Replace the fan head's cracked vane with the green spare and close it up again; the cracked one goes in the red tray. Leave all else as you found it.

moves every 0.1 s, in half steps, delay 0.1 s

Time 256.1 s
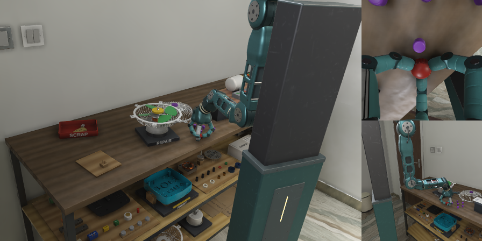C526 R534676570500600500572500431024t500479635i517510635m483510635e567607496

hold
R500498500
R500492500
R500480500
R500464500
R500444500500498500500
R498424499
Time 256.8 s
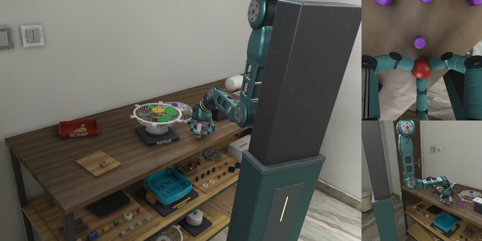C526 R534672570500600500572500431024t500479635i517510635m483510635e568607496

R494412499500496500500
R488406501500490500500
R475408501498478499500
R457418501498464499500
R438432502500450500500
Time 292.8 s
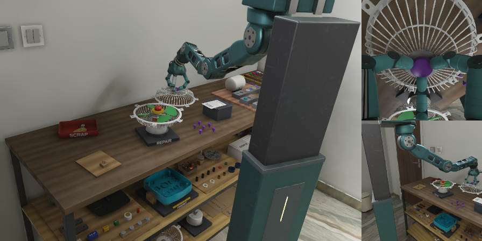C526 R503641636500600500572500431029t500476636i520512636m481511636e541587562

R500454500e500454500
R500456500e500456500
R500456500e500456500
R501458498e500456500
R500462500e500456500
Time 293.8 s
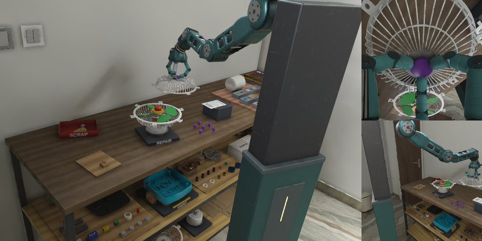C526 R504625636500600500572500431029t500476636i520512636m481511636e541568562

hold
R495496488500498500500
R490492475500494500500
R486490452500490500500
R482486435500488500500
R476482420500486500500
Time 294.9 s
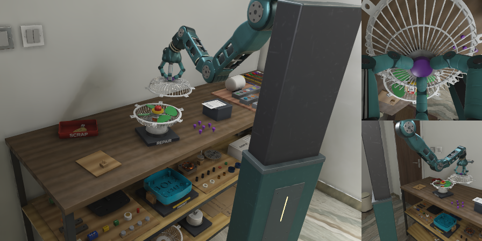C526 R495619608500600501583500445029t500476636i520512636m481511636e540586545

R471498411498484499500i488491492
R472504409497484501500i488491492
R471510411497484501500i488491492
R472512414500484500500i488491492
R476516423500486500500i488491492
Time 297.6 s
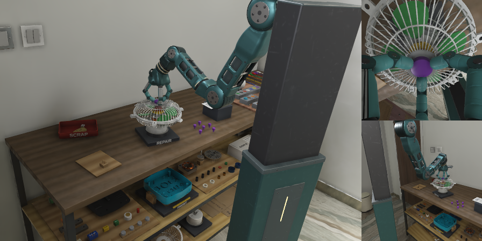C526 R484633569500600501595500468029t500476636i520512636m481511636e544600519

R500500500i488491492
Ri488490492
Ri488490492
Ri488490492
Ri488490492
Ri488490492
R500502500t500506497i491493494m509494494
Rt500502499i497497498m503498498
Rt500499500i501500500m499500500
Rt500498500m499501500
Rt500498500i502501500m498501500
Rt500497500i502501500m498501500
Rt500495500i505503500m494503500
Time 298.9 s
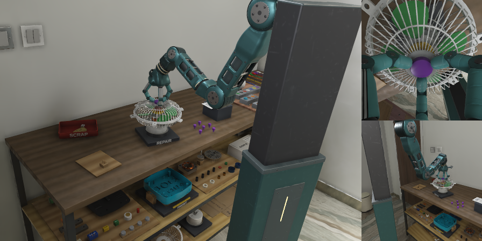C526 R484634569500600501595500468034t500474636i522513636m479512636e544601519

hold
Rm494503500
hold
hold
Rt500500501m499501501
Rm500500501
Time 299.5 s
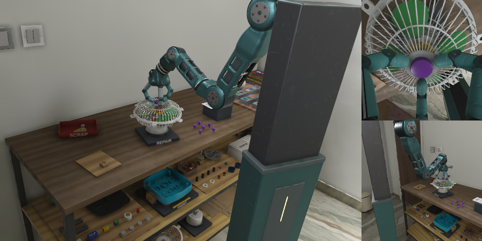C526 R484634569500600501595500468045t500470636i526515636m472516637e544601519

Rm501499500
hold
R500498500
R500490500
R502480501
R506464501
R514454503
R530464506
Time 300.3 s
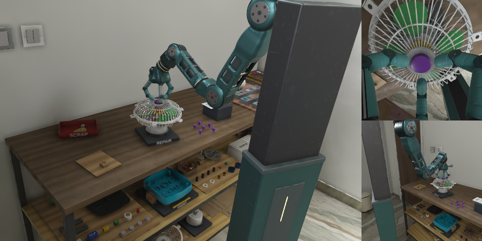C526 R485630569500600501595500468044t500470637i526515636m473515636e543600520

R543480508497500501500
R533494506
hold
hold
R497500501
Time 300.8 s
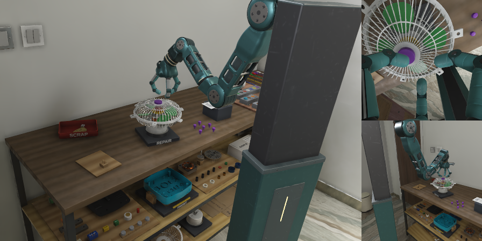C526 R492624571499600500595501468044t500470637i526515636m473515636e545600522

hold
hold
Rt500498502i502501502m498501502
Rt500487510i512507511m489507511
Rt500468516i529517517m472516517
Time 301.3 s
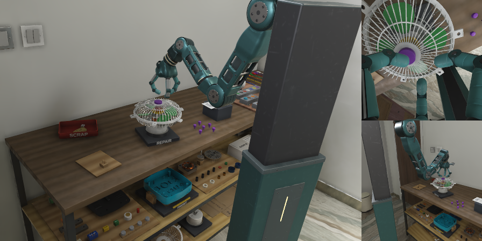C526 R491624571500600500595500468045t500469637i527515637m473516637e545600522

Rt500456513i538522514m462522514
Rt500460505i533519505m466519505
Ri521512499m479512499
hold
hold
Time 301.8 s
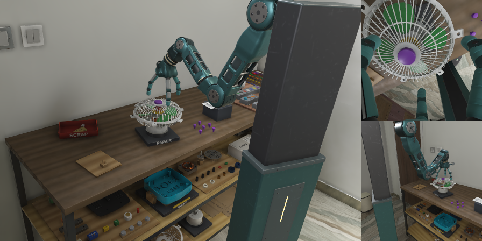C526 R491625571500600500595500468145t500418653i569540653m430540653e545600522

hold
hold
R500496500t500510500i495497500m505497500
R502490501t500513500i490494500m510494500
R504484500t500512500i490494500m510494500
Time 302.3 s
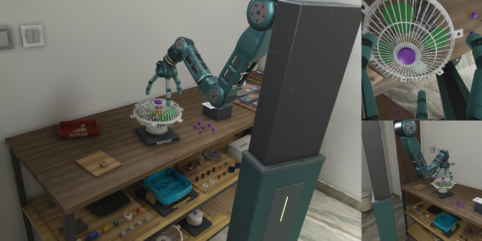C526 R491624571500600500595500468148t500418653i572542653m428541653e545600522

R511482501500502500500t500507500i490494500m509495500
R516486504500504500500t500505500i490494500m509495500
R524494506500506500500t500504500i490494500m510494500
R531504505498506499500t500505500i490494500m510495500
R535508507498508499500t500507500i490494500m510494500
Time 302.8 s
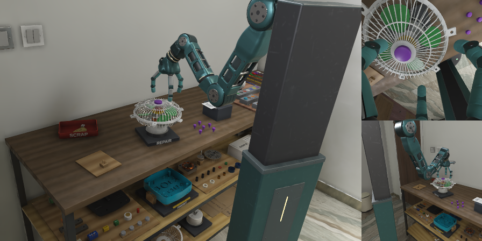C526 R495621571500600500594501465113t500433653i555532653m444532653e546600523

R535508507501508498500t500508500i490494500m510494500
R535510507501508498500t500508500i490494500m510494500
R535510507500508500500t500508500i490494500m510494500
R536510509500508500500t500508500i490494500m510494500
R535510507500508500500t500508500i490494500m511494500
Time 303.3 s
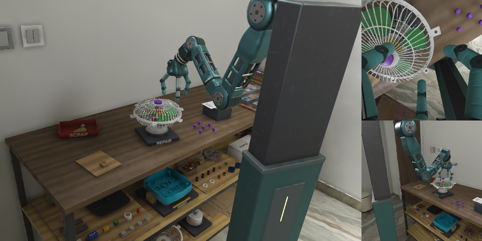C526 R504623573500600500591500458083t500444653i540523653m459524653e551602520

R535510507500508500500t500510500i489494500m511494500
R535508507500506500500t500512500i489494500m511494500
R535510507500506500500t500512500i489494500m511494500
R535514507501508498500t500513500i489494500m511493500
R532516507501508498500t500513500i495497500m505497500
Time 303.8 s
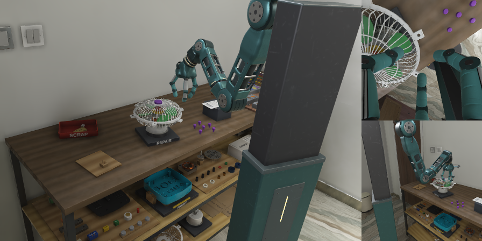C526 R513626575500600500588500453049t500460653i525514653m475515653e555604518

R530520506500506500500t500513500i495497500m505497500
R529522506500506500500t500513500
R527526505500506500500t500504498i492495497m508495497
R525528504500506500500t500502499i499499499m502499499
R522528505500506500500t500502500
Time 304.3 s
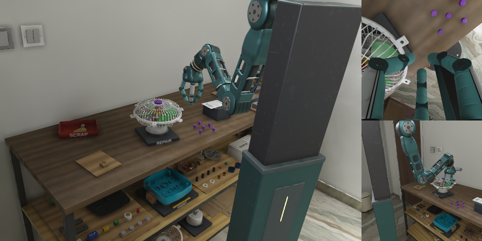C526 R521631577500600500585500447023t500479653i516510652m483510653e559605515

R522528505
R521530504500504500500i501501501
R521530504500506500500
R520532506
R519534503501504498500
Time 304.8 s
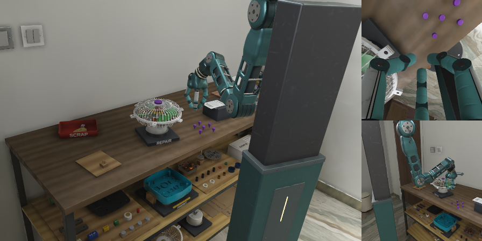C526 R527639578500600500582500443022t500480652i517510652m484509652e562606511

R514532503
R514534503500502500500
R514534503500504500500
R514534503
R513534502
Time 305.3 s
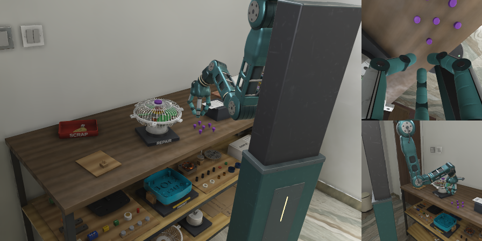C526 R531648579500600500580500441022t500480652i517510653m484509652e564607508

R513534502500502500500
R513534502500504500500
R513534502
R510534503502502501500
R508528502
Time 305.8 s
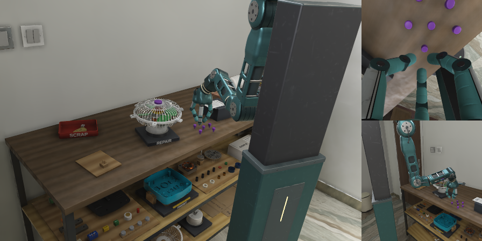C526 R535658580500600500579499439022t500480652i517510653m484509652e565607506

R506520501500502500500
R502512501
hold
R500502500
hold
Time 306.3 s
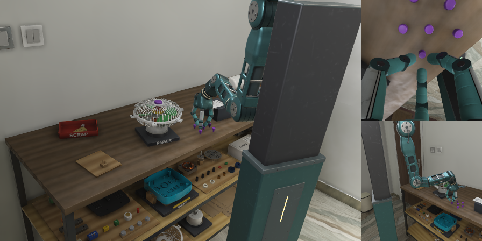C526 R536662580500600500578500438022t500480652i517510653m484509652e565607505

hold
hold
R500514500
R501526503
R501528503
R501522503
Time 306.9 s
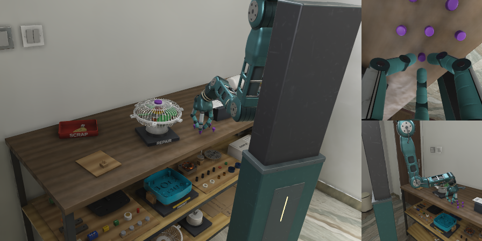C526 R536666581500600500578500438022t500480652i517510653m484509652e565607506

R500516500
R500512500
hold
R500504500
hold
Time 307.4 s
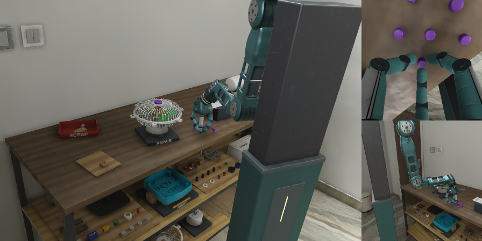C526 R536670581500600500578500438022t500480652i517510653m484509652e565607506

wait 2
Rt500505500i495497500m503498501
hold
Rt500505500i495497500m504498500
Rt500505500i495497500m505497500
Rt500505500i495497500m505497500
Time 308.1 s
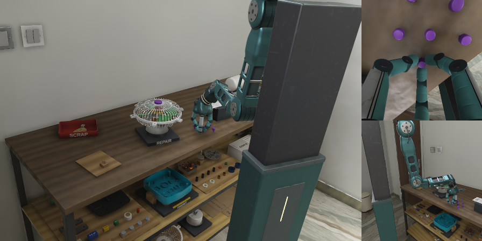C526 R536670581500600500578500438013t500485653i513507653m486508653e565607506

Rt500503499i495497498m504498498
R500500500t500508495i488493492m512493492
Rt500514491i481489486m519489486
Rt500516491i480488486m520488486
hold
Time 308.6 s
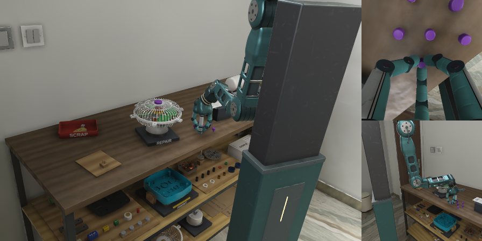C526 R536670581500600500578500438009t500487652i511506652m488507652e565607506

hold
R500494500
R500484500
R500464500
R500444500
R500422500
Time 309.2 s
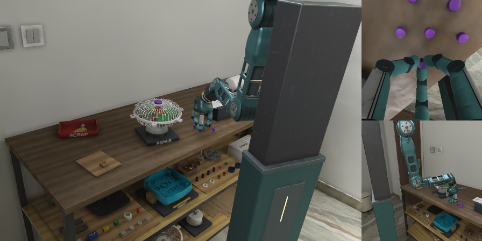C526 R536666581500600500578500438008t500488652i510506652m489507652e565607506

R500404500
R500396500
R500396500501498498500
R496402500503492495500
R490416497506482492500
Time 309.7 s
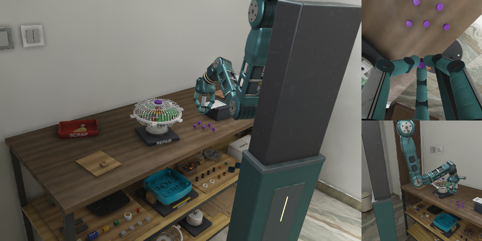C526 R536641581500600501578500438008t500488652i510506652m489507652e564606509

R485440495514464485500
R478464491523446476500
R472482488530430468500
R470494485532422467500
R469498482534418468500
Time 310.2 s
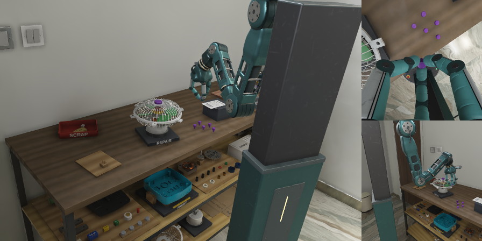C526 R532627579513597521596493472008t500488652i510506652m489507652e561606511

R469496482535416466500
R472496481535416466500
R472496481532418467500
R470496480532416469500
R470496480533416470500
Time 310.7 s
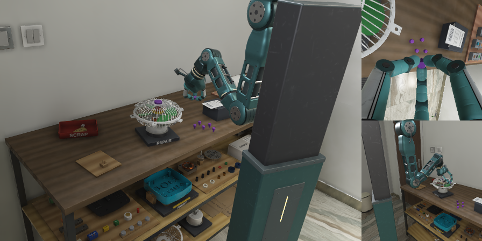C526 R524625575509579560584462538008t500488652i510506652m489507652e565607500

R471496478533416470500
R471494478533416470500
R468494479533414470500
R468496479533414470500
R467498477533414470500
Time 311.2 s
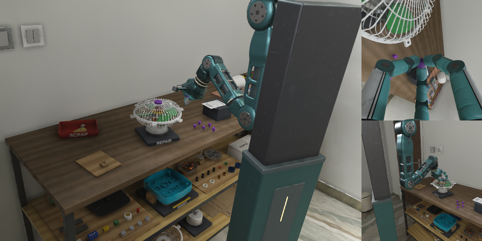C526 R515623570472559576525428565008t500488652i510506652m489507652e571607491

R467496477532414472500
R467498477532416472500
R467498477534414473500
R467500477534414473500
R467500477534414473500
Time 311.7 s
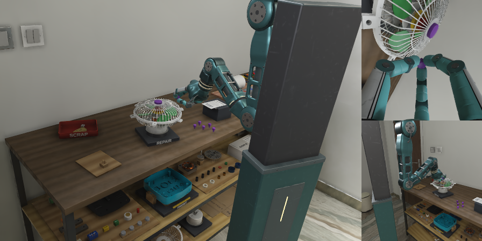C526 R505622563433550554462414533008t500488652i510506652m489507652e572607489

R467502477534414473500
R469502477534414473500
R469502477537414472500
R471502478537414472500
R471504478537414472500
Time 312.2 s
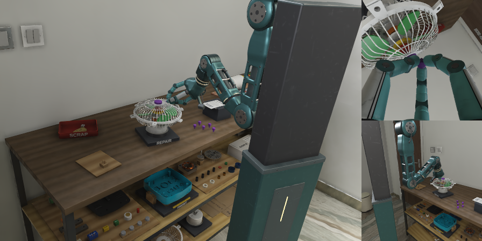C526 R497623555420559511442427465008t500488652i510506652m489507652e567607496

R472504477537414472500
R473504477536416473500
R473502477536416473500
R474504476539416473500
R474504476540416473500
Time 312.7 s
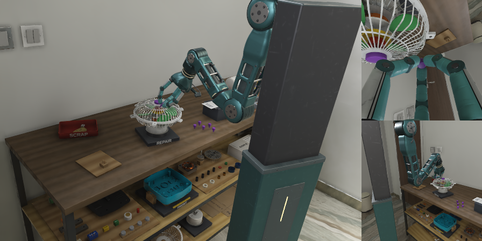C526 R490625548443579478479460411008t500488652i510506652m489507652e558606505

R476504477539418473500
R475504474539418473500
R477506475540418473500
R479508476540422475500
R483516480533436479500
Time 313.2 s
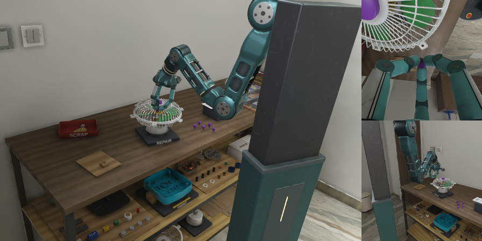C526 R484626542483597482546492411008t500488652i510506652m489507652e550605507

R488524485526450484500
R494526490516470490500
R498522495507486495500
hold
R500504500500498500500
